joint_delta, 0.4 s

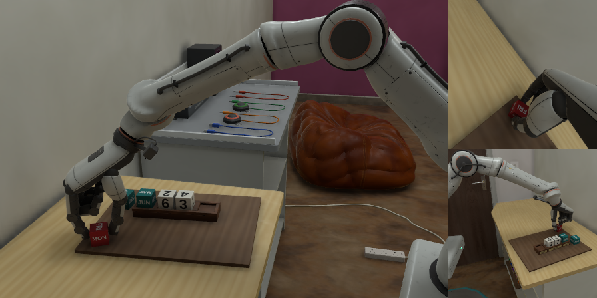R joints -6 40 77 -134 -42 133, 786 171 41, 0 0 -100, 76 65 0, 18, tips 21 39 177, 21 94 179, 9 62 105, -14 57 94, -30 56 85. Torso joints 440. Camera 165 786 562, 42 -82 -38, -89 -45 -2

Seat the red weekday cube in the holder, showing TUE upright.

R500491496493487516484t501514497i502486496m500500492r500500493l501501494
